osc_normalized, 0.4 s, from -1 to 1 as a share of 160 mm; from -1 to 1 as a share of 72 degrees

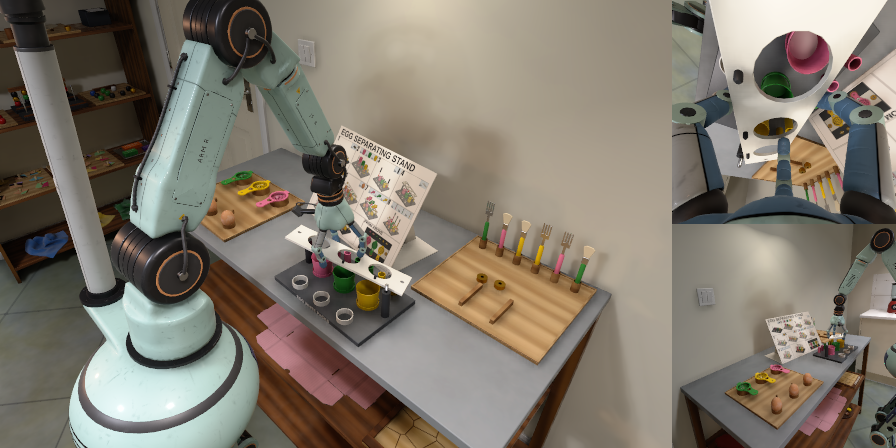R 402 5 942, 10 -6 -99, 100 1 10, 85, tips 0 -57 146, 37 25 147, -43 25 148. Base. Camera -199 -613 1596, 58 60 -55, 71 -70 -2

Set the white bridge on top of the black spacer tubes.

[-0.047, 0.012, -0.039, -0.032, -0.061, 0.026, 0.01, 0.000, 0.000, 0.000, 0.000, 0.000, 0.000, 0.000, 0.000, 0.000, 0.000, 0.000, 0.000]
